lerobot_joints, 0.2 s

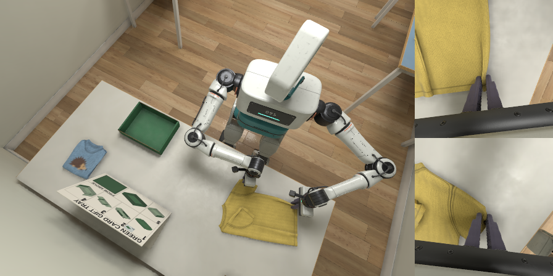R joints 74 11 -83 101 -108 96 166, 387 19 14, 4 1 -100, -98 -20 -5, 13. L joints 78 63 -85 113 -100 85 -29, 422 296 14, 4 1 -100, -98 -20 -4, 11. Torso joints 281. Base. Camera 679 -119 1196, -35 -11 -93, -36 93 3
{"right_j1.pos": 73.7, "right_j2.pos": 10.9, "right_j3.pos": -82.8, "right_j4.pos": 100.8, "right_j5.pos": -107.6, "right_j6.pos": 96.3, "right_j7.pos": 166.2, "right_grip.pos": 10, "left_j1.pos": 77.6, "left_j2.pos": 63.5, "left_j3.pos": -85.2, "left_j4.pos": 113.2, "left_j5.pos": -99.7, "left_j6.pos": 85.2, "left_j7.pos": -28.7, "left_grip.pos": 9, "t1.pos": 281.4, "forward.pos": 0.0, "left.pos": 0.0, "turn_left.pos": 0.0}

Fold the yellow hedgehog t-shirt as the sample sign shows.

{"right_j1.pos": 73.5, "right_j2.pos": 11.0, "right_j3.pos": -82.9, "right_j4.pos": 101.0, "right_j5.pos": -107.8, "right_j6.pos": 96.1, "right_j7.pos": 166.3, "right_grip.pos": 6, "left_j1.pos": 77.5, "left_j2.pos": 63.5, "left_j3.pos": -85.3, "left_j4.pos": 113.4, "left_j5.pos": -99.8, "left_j6.pos": 85.1, "left_j7.pos": -28.5, "left_grip.pos": 6, "t1.pos": 281.1, "forward.pos": -0.2, "left.pos": 0.0, "turn_left.pos": 0.0}
